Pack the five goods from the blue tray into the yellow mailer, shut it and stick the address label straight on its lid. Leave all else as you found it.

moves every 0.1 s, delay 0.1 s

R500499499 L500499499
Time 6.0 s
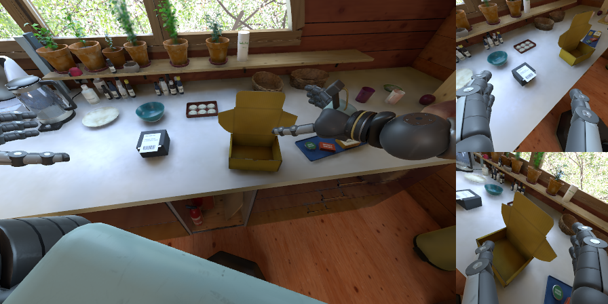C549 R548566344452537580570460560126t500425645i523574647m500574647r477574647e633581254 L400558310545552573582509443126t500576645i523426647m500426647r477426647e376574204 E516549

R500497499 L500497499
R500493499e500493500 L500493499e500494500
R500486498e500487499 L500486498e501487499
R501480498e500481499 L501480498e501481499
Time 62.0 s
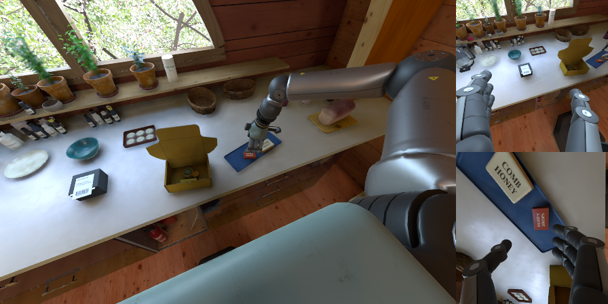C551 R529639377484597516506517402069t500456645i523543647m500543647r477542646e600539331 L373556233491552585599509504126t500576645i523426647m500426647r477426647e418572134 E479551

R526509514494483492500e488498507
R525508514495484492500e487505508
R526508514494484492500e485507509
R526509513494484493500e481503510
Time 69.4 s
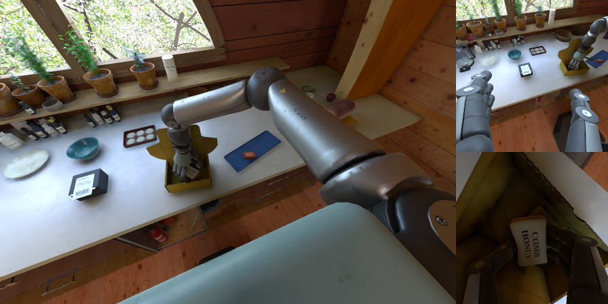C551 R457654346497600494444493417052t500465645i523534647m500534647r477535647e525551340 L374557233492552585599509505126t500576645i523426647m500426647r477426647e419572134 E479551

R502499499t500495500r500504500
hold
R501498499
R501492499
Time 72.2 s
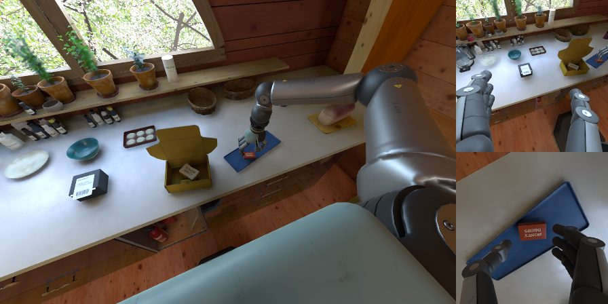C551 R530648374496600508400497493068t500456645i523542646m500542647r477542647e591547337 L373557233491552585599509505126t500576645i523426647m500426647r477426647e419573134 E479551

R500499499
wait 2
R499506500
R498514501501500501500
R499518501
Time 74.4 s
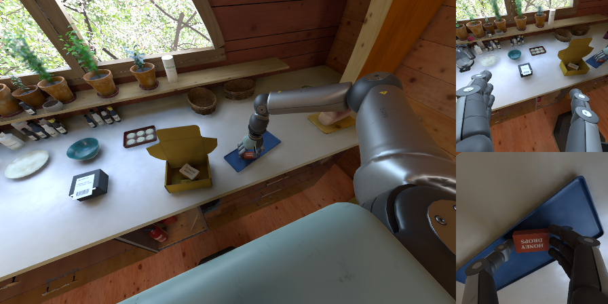C551 R529659375496600509400497492056t500462645i523535647m500536647r477536647e589552338 L373557233491552585599509505126t500576645i523426647m500426647r477426647e419573134 E479551

R500485500
R499475499
R497466496e506481497
R486466488503497501500
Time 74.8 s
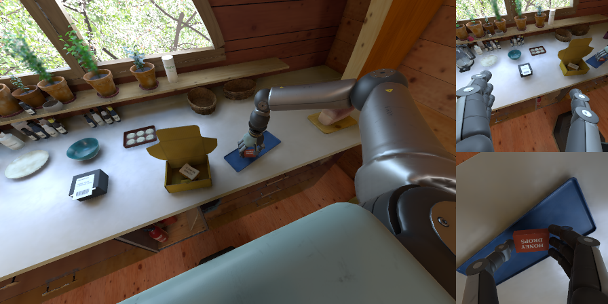C551 R529652375496599509400496492056t500462645i523535647m500536647r477535647e590550337 L373557233491552585599509504126t500576645i523426647m500426647r477426647e419573134 E479551

R473471480506495502500
R464479475508493503500
R461486473508492503500
R458489473507492503500
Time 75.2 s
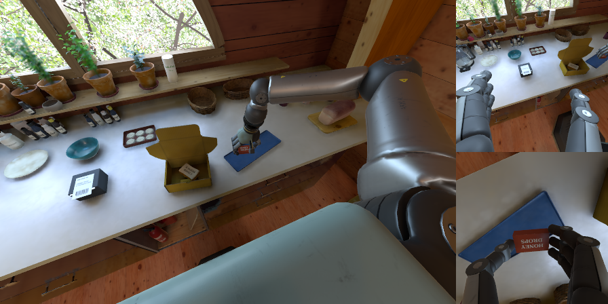C551 R518639368492598516401494485056t500462645i523535647m500536647r477535647e590543337 L373556233491552585599509505126t500576645i523426647m500426647r477426647e418572134 E479551

R457491475505493502500e470493511
R455493477502492501500e461492512
R454495480500492500500e457495511
R454497482498492499500e454498509
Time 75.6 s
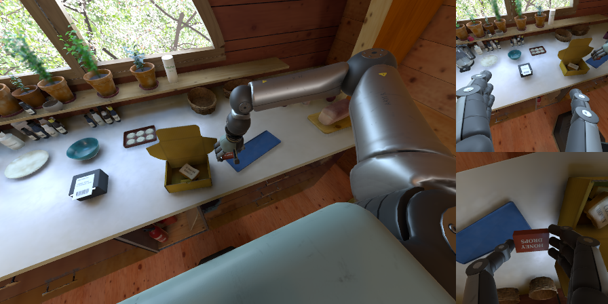C551 R499636357487596523404493473056t500462645i523535647m500536647r477535647e577541342 L373557233491552585599509504126t500576645i523426647m500426647r477426647e419572134 E479551

R453498484497492498500e452498507
R453499486496492498500e448498503
R452501487495492497500
R455502489494492496500
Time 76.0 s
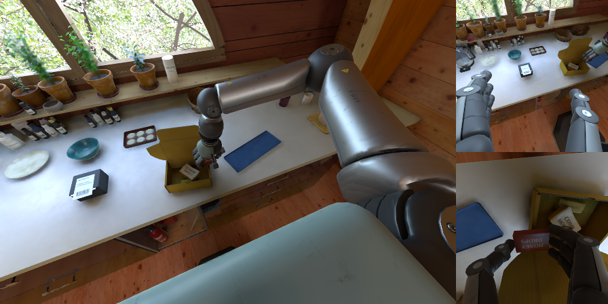C551 R478636350487598517408495462056t500462645i523535647m500536647r477535647e555540345 L373557233491552585599509505126t500576645i523426647m500426647r477426647e419573134 E479551

R458501491494492496500
R469501493496494498500
R481500495497497499500
R492500498
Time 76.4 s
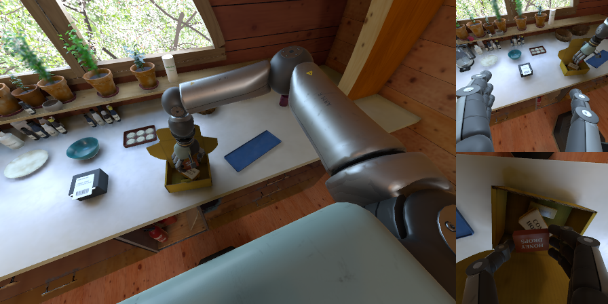C551 R460636346492599508412496452056t500462645i523535647m500536647r477535647e536541343 L374557233492552585600509505126t500576645i523426647m500426647r477426647e419572134 E479551

hold
hold
R502499500500500500500
hold
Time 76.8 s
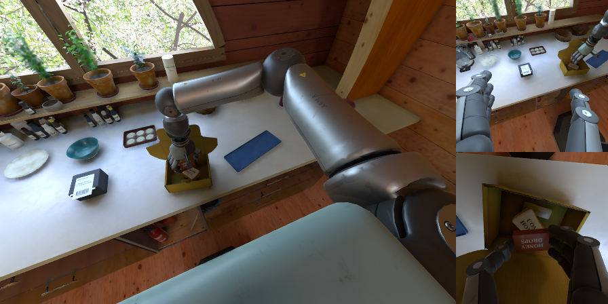C551 R457636345492599506413496451056t500462645i523535647m500536647r477535647e533542342 L374556233491552585599509505126t500576645i523426647m500426647r477426647e419572134 E479551

R501500499
R502506498
R503514498500499499500
R502520498
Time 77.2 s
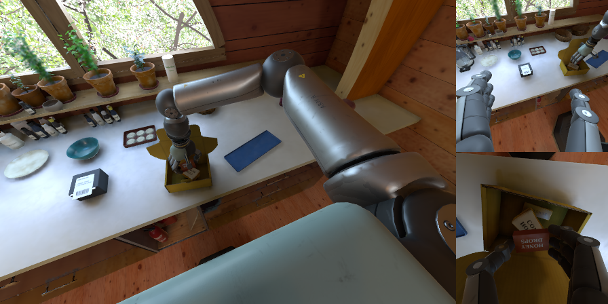C551 R458639345493600506413496451056t500462645i523535647m500536647r477535647e532542342 L374556233492552585599509505126t500576645i523426647m500426647r477426647e419572134 E479551

R501522499500500500500
R501519499
R501513499r500498500
R501506499t500501500i500499500m500499500r500499500
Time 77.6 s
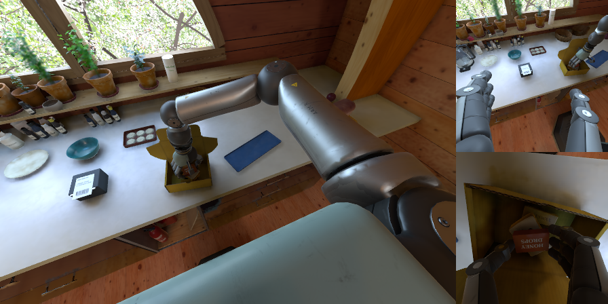C551 R458647345493600506413497451056t500462645i523535647m500536647r477535647e531548342 L374556233492552585600509504126t500576645i523426647m500426647r477426647e419572134 E479551

Rt500499500i500501500m500501500r500501500
hold
Rt500499500i500502500m500501500r500501500
Rt500499500i500502500m500502500r500502500
Rt500496500i500504500m500504500r500504500
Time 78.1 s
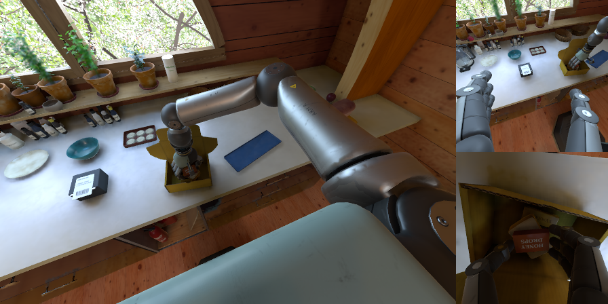C551 R458648345493600506413497451059t500461645i523536647m500537647r477536647e531549342 L374556233492552585599509505126t500576645i523426647m500426647r477426647e419572134 E479551

Rt500493500i500506500m500506500r500507500
Rt500495500
hold
R501498499
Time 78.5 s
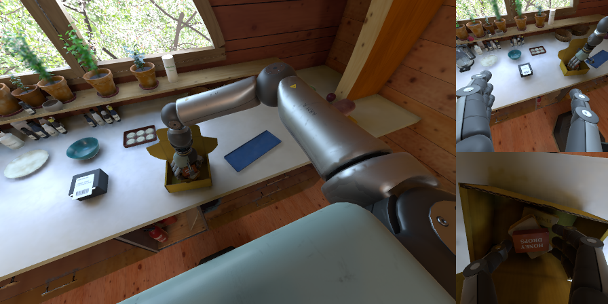C551 R458648345493600506413497451069t500456645i523542647m500542647r477542647e531549342 L374556233492552585599509504126t500576645i523426647m500426647r477426647e419572134 E479551

R501492499e500492500
R502483500
R503470499
R505460498501499500500t500501500i500498500m500499500r500498500e507472499
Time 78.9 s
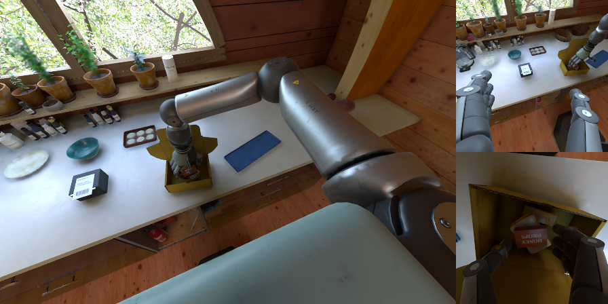C551 R458644345493600506413497451070t500456645i523542647m500543647r477543647e531546342 L374557233492552585600509504126t500576645i523426647m500426647r477426647e419572134 E479551

R514456496504498502500t500505500i500495500m500495500r500495500e517464499
R524457493506496503500t500508500i500491500m500492500r500492500e528458498
R534464490508494504500t500511500i500489500m500489500r500489500e539463498
R541471489510493505500t500512500i500488500m500488500r500488500e548475499
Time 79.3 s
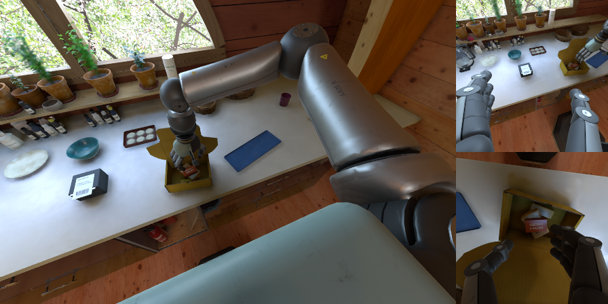C551 R465625343489599513415498447060t500460645i523537647m500538647r477538647e539531342 L374556233492552585600509504126t500576645i523426647m500426647r477426647e419572134 E479551

R543483488511492506500t500512500i500488500m500488500r500488500e550488499
R543493488510492506500t500502500i500499500m500499500r500499500e547494497
R533500490508494504500t500506498i500497499m500497499r500497499e535501498
R521502494505496502500t500503500i500498500m500497500r500497500e522503499
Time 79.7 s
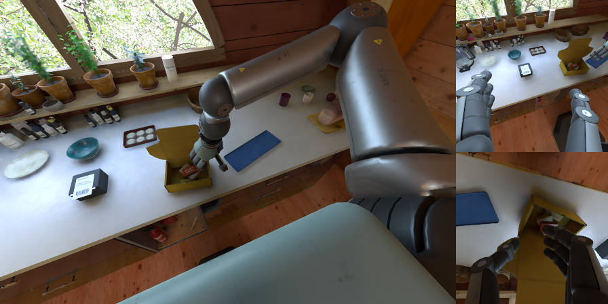C551 R482619338478594526422499437041t500469645i523527647m500528647r477528647e560524341 L373556233492552585600509504126t500576645i523426647m500426647r477426647e418572134 E479551

R510503496502498501500t500501500i500499500m500499500r500499500
Rt500503500i500498500m500498500r500498500
R501500499t500501500m500498500r500498500
Ri500499500m500499500r500499500
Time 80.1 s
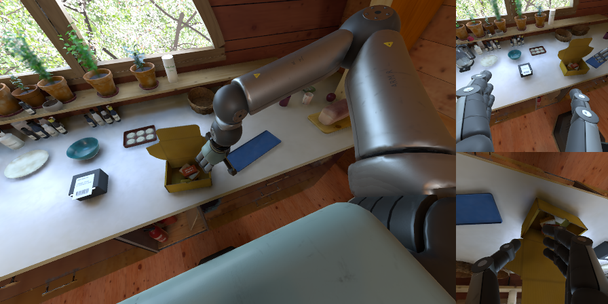C551 R486620337476593528424500435036t500472645i523525647m500526647r477526647e566525340 L373556233492552585600509504126t500576645i523426647m500426647r477426647e419572134 E479551

Rt500504499i500498500m500497500r500497500
Rt500502500i500499500m500498500r500498500
Rm500499500r500499500 B498503498
R501499500t500504499i500498499m500498499r500498499 B492511493
Rt500501500i500499500m500499500r500499500 B484523486
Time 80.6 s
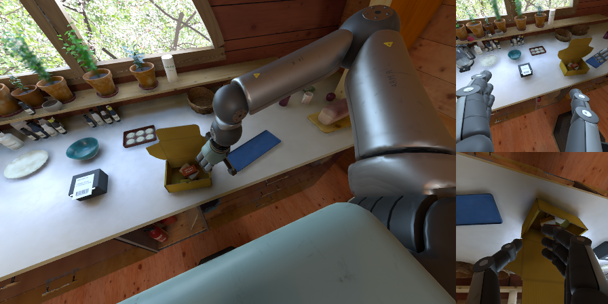C551 R486620337476593528424500435031t500474645i523524646m500524647r477524647e566525340 L373556233491552585599509505126t500576645i523426647m500426647r477426647e419572134 E479551

B477534480
B471543475
B467547472
B467548470
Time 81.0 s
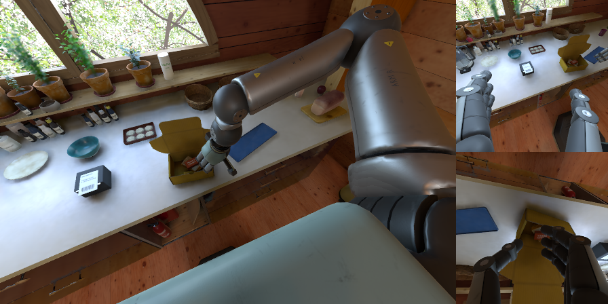C551 R486620337476593528424500435029t500476645i523523646m500523647r477523647e566525343 L373556232491552585599509505126t500576645i523426647m500426647r477426647e421572136 E479551

B469547471
B473541475
B478532480
B485522486
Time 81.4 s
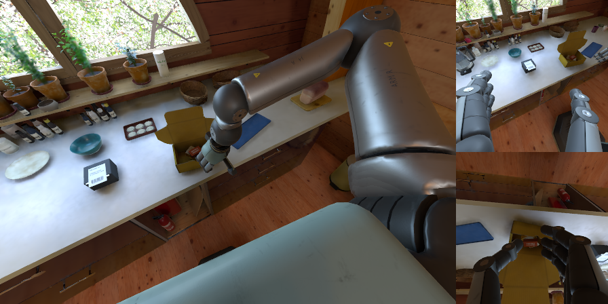C551 R486620338476593528424501435030t500476645i523523646m500523647r477523647e567525344 L374557233492551585600509504126t500576645i523426647m500426647r477426647e421572137 E479551

B493510494
hold
hold
hold
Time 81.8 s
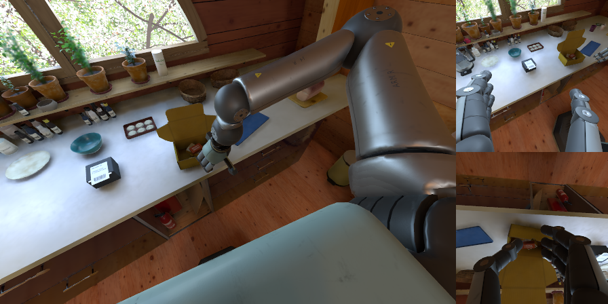C551 R487620338476593528424500435030t500476645i523523646m500523647r477523647e567525341 L374556233492552585599509504126t500576645i523426647m500426647r477426647e419572135 E479551

hold
hold
hold
hold
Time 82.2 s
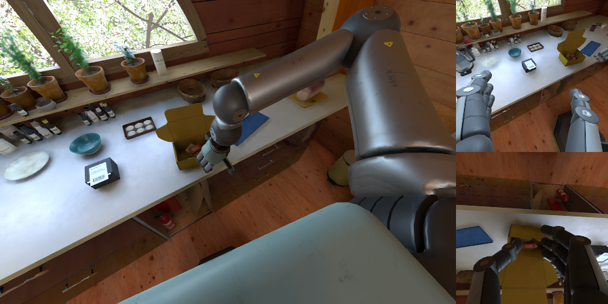C551 R486620337476593528424500435029t500476645i523523646m500523647r477523647e567525341 L373557233492552585600509505126t500576645i523426647m500426647r477426647e419572135 E479551

hold
L502499500 E501499
E515497
E542491
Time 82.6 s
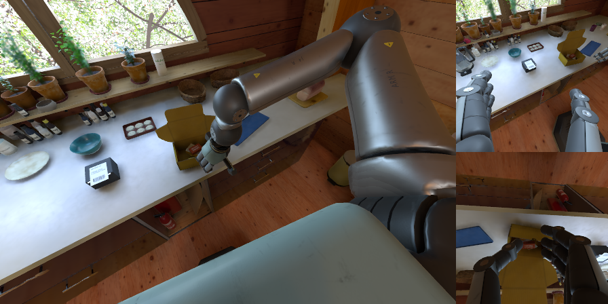C551 R486620337476593528424500436029t500476645i523523646m500523647r477523647e567525340 L373556233492552585600509504126t500576645i523426647m500426647r477426647e418572135 E479551

E574484
E596480
E599479
E579483
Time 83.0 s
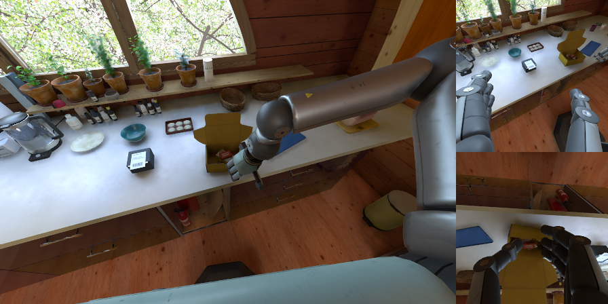C548 R519621336486593534408500462029t500476645i523523646m500523647r477523647e597526314 L380558271518552584596509474126t500576645i523426647m500426647r477426647e393574164 E497548

hold
hold
hold
hold
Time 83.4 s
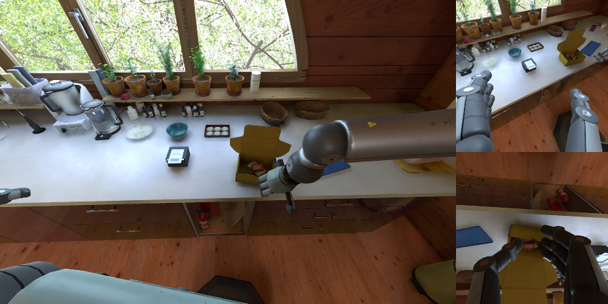C545 R541622329494593536402500482029t500476645i523523646m500523647r477523647e612527291 L391559295536552578588509454126t500576645i523426647m500426647r477426647e381574188 E509545

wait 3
R502498502500498500500 L502498502501502501500t500497500i500503500m500503500r500503500
R504498505500496500500 L503497507503505503500t500495502i500503501m500503501r500503501
R507497508500495499500 L505496513505509506500t500483505i500509503m500509503r500509503
R509497510500494499500 L506494518506512508500t500498500i500502500m500502500r500502500
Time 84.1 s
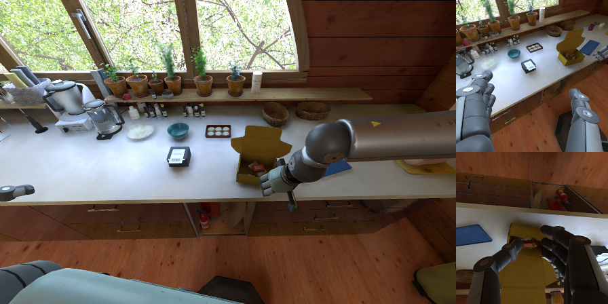C545 R542621330493593536402500480029t500476645i523523646m500523647r477523647e614528290 L392558298538551577586512451126t500573645i523428647m500428647r477428647e379574189 E509545

R510495513500492499500 L506494520507514509500t500499498i500503499m500503499r500503499
R511495515500490499500 L507493521508515509500t500501497i500502498m500502498r500502498
R512494517501489499500 L507493521508514509500
R513494518501489498500 L507493521508514509500t500497499i500504499m500504499r500504499
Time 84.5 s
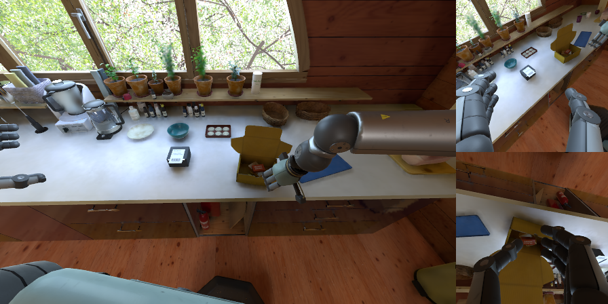C545 R546620336490593535405502468029t500476645i523523646m500523647r477523647e618529287 L394556307547549574572528436118t500568646i523433647m500433647r477433647e373570197 E509545

R514494519500489498500 L508494522508514509500t500497500i500505500m500505500r500505500
R513494518500489499500 L509494522508514509500t500495500i500506500m500506500r500506500
R513494518500489499500e504498495 L510495522508514509500t500493500i500506500m500506500r500506500
R514494518501489499500e502497496 L511496522508514509500t500490500i500505500m500505500r500505500
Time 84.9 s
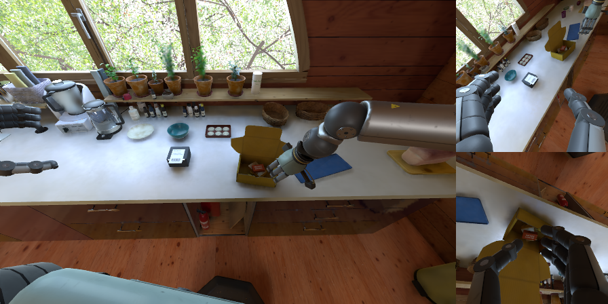C545 R551618344487593533412504453029t500476645i523523646m500523647r477523647e621529284 L398554317555548568552544427109t500565645i523438646m500438646r477438646e366565206 E509545

R514494519501489499500 L512498523509514509500t500491500i500505500m500505500r500505500
R514494518501489499500 L513498524509514509500t500493499i500506500m500506500r500506500
R513494518501489499500 L514499524509514508500t500494499i500506500m500506500r500506500
R513494519501489498500 L515499524509514508500t500494500i500506500m500506500r500506500
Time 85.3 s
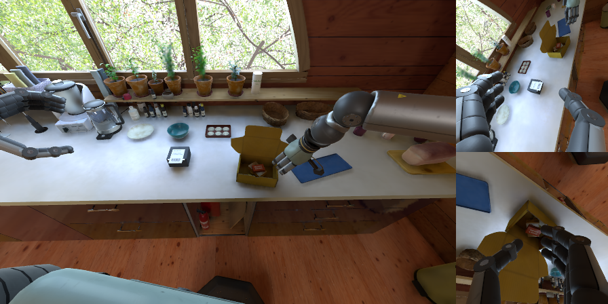C545 R557615353483594531421506439029t500476645i523523646m500523647r477523647e622529282 L403553327563548561528559425093t500555645i523445646m500445646r477445646e361559218 E509545

R513494518501489498500 L515500524509514509500t500494500i500506500m500506500r500506500
R513494518501489499500 L516500524509514509500t500493500i500506500m500506500r500506500
R514494518501489500500 L517501523509514508500t500493500i500506500m500506500r500506500
R514494518502489499500 L518502523509513508500t500493500i500505500m500505500r500505500
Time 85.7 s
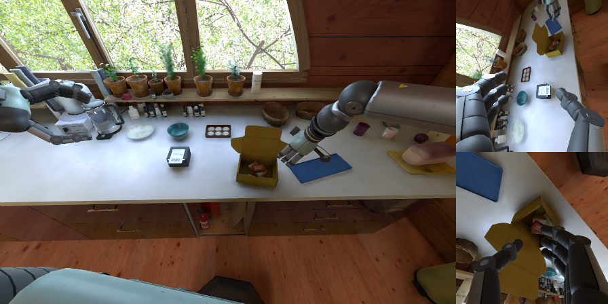C545 R562613361480594529433508426029t500476645i523523646m500523647r477523647e621528283 L409553338569549553503571430080t500549645i523452646m500452646r477452646e357554231 E509545

R513494518502489499500 L519503522510513508500t500493500i500506500m500506500r500506500
R513494518501489499500 L519504522510514508500t500493500i500505500m500505500r500505500
R513495518501489499500e490495508 L520506522510514508500t500493500i500505500m500505500r500505500
R513495518502489500500 L522507522510513508500t500496500i500505500m500505500r500505500
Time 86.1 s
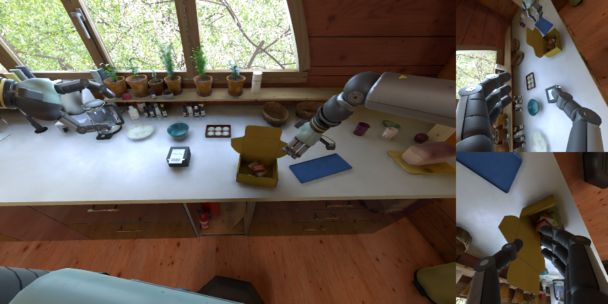C545 R568611370476593527447510416029t500476645i523523646m500523647r477523647e619528285 L417555349573551545480579442067t500542645i523458646m500458646r477458646e356550246 E509545

R513494518502489500500 L523506521510513509500t500495500i500505500m500505500r500505500
R514494517502490499500 L523506520509513509500t500495500i500506500m500506500r500506500
R513494517502490499500 L523507520509514508500t500495500i500505500m500505500r500505500
R512494517502490500500 L523509520510514508500t500495500i500506500m500506500r500506500
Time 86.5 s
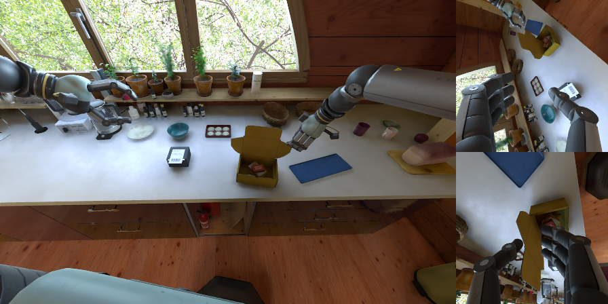C545 R573609378473593524461513409029t500476645i523523646m500523647r477523647e614526288 L427559359575555537460582460056t500537645i523463646m500463646r477463646e359549262 E509545

R510496514502491500500 L523510519510513508500t500495500
R508497511501493499500 L524510518510514508500t500495500i500506500m500506500r500506500
R507496508501495499500 L525510516510514508500t500495500e514496533
R505496505501496500500 L523510514509513507500t500495500i500505500m500505500r500505500
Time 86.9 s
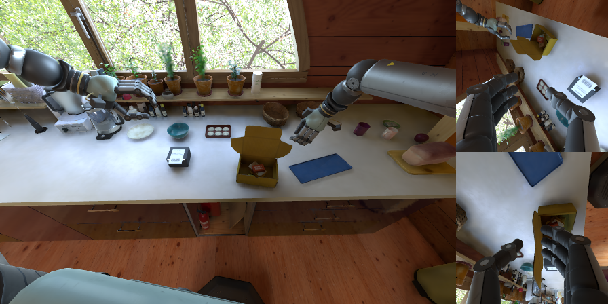C545 R577607384470593522474515404029t500476645i523523646m500523647r477523647e609526292 L436564367575559529443581483045t500532645i523469646m500469646r477469646e364549278 E509545

R503498502 L514506508506507504500t500495500i500505500m500505500r500505500
Lt500495500i500505500m500505500r500505500
Lt500497499i500501500m500501500r500501500
L500498497500500500500t500489497i500505499m500505499r500505499
